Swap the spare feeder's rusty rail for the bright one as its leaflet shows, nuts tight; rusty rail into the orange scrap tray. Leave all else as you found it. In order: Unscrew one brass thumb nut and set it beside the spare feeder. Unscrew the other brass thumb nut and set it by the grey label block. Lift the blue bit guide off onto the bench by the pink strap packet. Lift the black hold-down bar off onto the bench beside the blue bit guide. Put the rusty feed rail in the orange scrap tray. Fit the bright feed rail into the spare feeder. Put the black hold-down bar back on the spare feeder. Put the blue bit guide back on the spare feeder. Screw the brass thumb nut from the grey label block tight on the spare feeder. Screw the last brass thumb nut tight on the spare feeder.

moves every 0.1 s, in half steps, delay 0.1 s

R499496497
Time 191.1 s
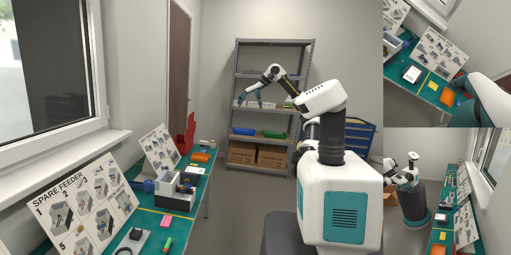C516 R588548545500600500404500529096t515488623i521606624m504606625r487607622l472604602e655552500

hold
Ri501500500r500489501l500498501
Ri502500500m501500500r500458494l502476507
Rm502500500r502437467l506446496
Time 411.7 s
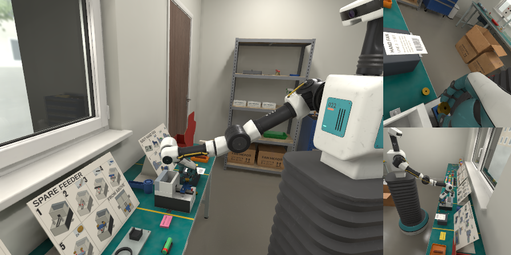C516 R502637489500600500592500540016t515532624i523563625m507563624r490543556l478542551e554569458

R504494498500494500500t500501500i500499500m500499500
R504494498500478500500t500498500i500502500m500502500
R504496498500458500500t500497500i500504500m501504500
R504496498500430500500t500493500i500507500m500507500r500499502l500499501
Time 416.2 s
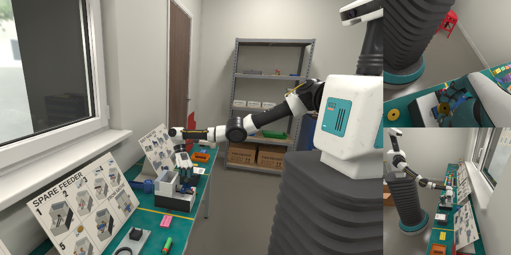C516 R502637490500600500538500408016t515531624i524562626m506562625r490540562l479539556e559567481

R504496500501576503500r500501497l500500498
R504496500499586502500
R505496499499592502500r500501498l500501498
R505496499499596502500
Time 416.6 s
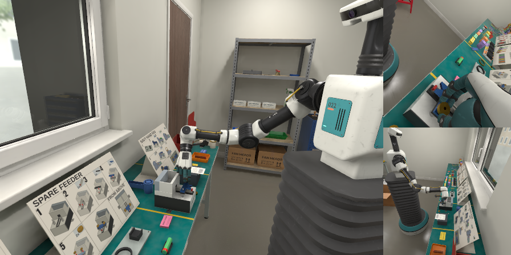C516 R502637490500600501495501400016t514531624i525562626m507562625r490540559l479539553e578577494

R504496498499594502500
R504496498499590502500m499488495r499501499l500501499
R504496498499586502500
R503496495499586502500
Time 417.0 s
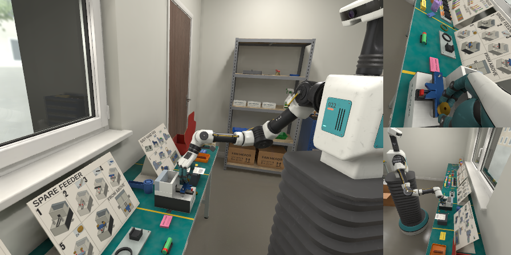C516 R503637490501600500427501431016t513531624i525562626m507562625r490541557l479541552e598581503

R502496497502586501500t506523491r500502499l500501500
R502496497502590501500
R502496497502592501500
R502496497502598501500
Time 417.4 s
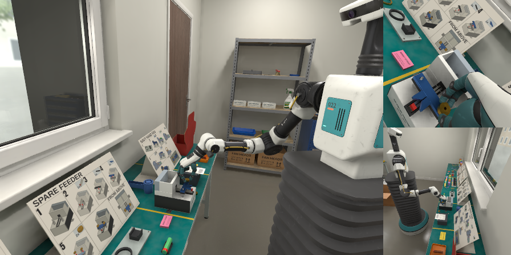C516 R503637490500600500401500488016t513532624i524562626m507563625r490543556l478542551e607588496

R500498496501606498500
R500496496501610498500
R500496496501612498500
R500496496501614498500
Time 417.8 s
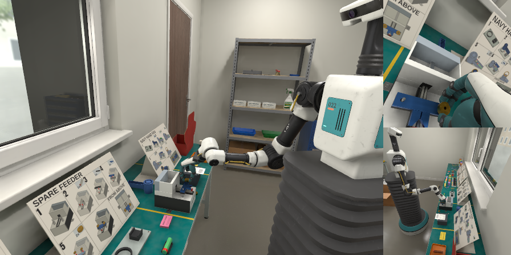C516 R503637490500600499413500550016t514532623i525562626m506563625r490543556l478542551e604597476

R500496496501612498500
R499496497501612498500
R499496497501610498500
R499496497501612498500
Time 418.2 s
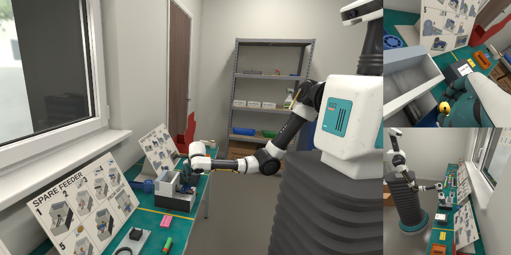C516 R503637489499600499488501599016t515531624i525562626m506562625r490543556l478542551e587595461

R499496497501612498500
R499494497501608498500
R501494498499594497500
R501494498498584499500
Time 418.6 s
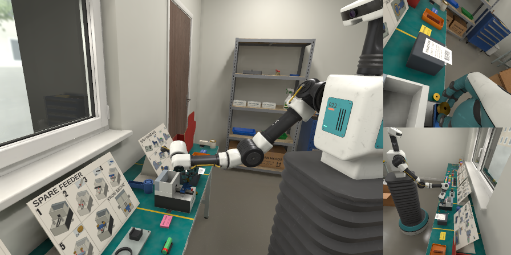C516 R503637489499600500564500577016t514531624i525562626m506562625r490543556l478542551e566582457

R501494498500566500500
R501494498500536500500t506523491i497484494
hold
hold
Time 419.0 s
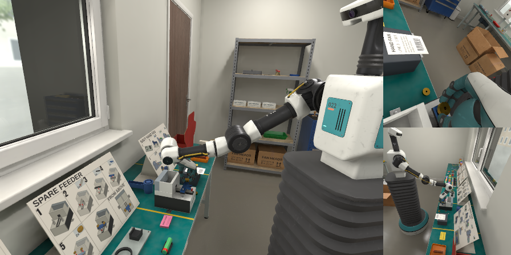C516 R502637489500600500591500541016t515531624i525562626m506562625r490543556l478542551e554569458

Rt504520493i497487495m500490496
R501494498500494500500t501509498i498494499m500496499
R501494498500478500500t500499500i500501500m500501500
R502496497500458500500t500497500i500503500m500503500
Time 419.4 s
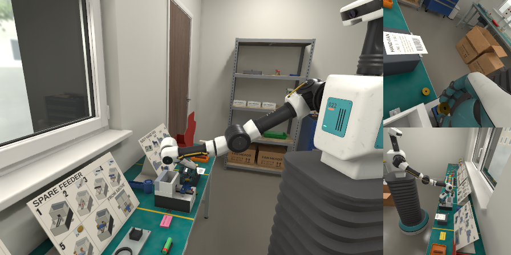C516 R503637489500600500591500541017t515531624i525562626m506562625r490543556l478542551e554569458

R502496497500430500500t500496500i500504500m500504500
R504496498500408500500t500492500i500509499m500508500r500498503l501498502
R504496498500396500500t500494500i499507499m500508499r500499503l500499503
R504496498500390500500i499504500m500504500r500498506l501498505
